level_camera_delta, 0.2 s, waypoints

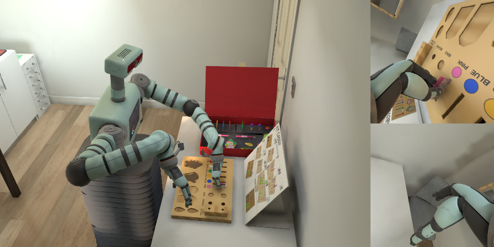R -50 917 829, 0 100 0, 53 0 -85, 81, tips 13 -10 103, 18 89 104, 3 90 105. L 111 1220 1161, 20 98 -5, 16 2 99, 0, tips 13 -32 104, 18 -45 105, 4 -45 105. Base. Camera 1266, -2 59 81, 100 4 0

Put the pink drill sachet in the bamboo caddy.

R500500500500499500500 L501502500500500500501t501492497i499505498m500504498 B500500500
